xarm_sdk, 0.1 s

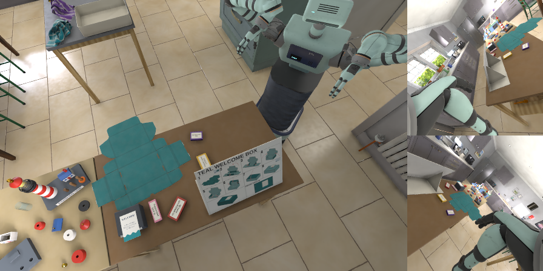R 435 -243 1146, 13 -6 -99, 90 -42 14, 81, tips 13 -10 103, 18 89 104, 3 90 105. L 455 198 1148, 14 -1 -99, -99 8 -14, 81, tips 13 10 103, 18 -89 104, 3 -90 105. Base. Camera 1253 57 1878, -36 -27 -89, -54 84 -4
right.set_servo_cartesian([434.6, -243.4, 1146.2, 171.8, -0.3, 64.8])
right.set_gripper_position(850)
right.move_thumb(12.6, -10.3, 103.3)
right.move_index(17.8, 89.0, 104.3)
right.move_middle(3.4, 89.6, 105.3)
left.set_servo_cartesian([455.3, 197.9, 1147.7, -172.0, 0.0, -94.9])
left.set_gripper_position(850)
left.move_thumb(12.7, 10.3, 103.3)
left.move_index(17.8, -89.0, 104.3)
left.move_middle(3.4, -89.5, 105.3)
base.move(0.0, 0.0, 0.0)

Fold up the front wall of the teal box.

right.set_servo_cartesian([435.6, -243.4, 1145.9, 171.7, -0.2, 64.8])
left.set_servo_cartesian([456.3, 197.8, 1147.3, -172.1, -0.1, -94.9])
base.move(1.8, -45.2, 3.7)
